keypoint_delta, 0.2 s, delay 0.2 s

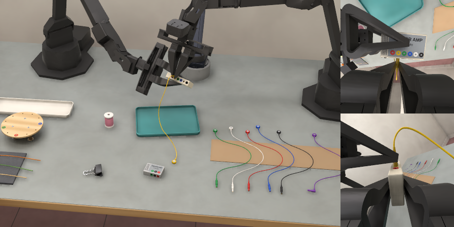R 33 817 1251, 86 10 -50, -40 74 -55, 14. L 19 781 1227, -31 85 -42, 87 9 -48, 5. Camera 1005, 1 60 80, 100 -1 0

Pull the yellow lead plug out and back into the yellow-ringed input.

R500500500495507494503492505 L500500500495499502503500498
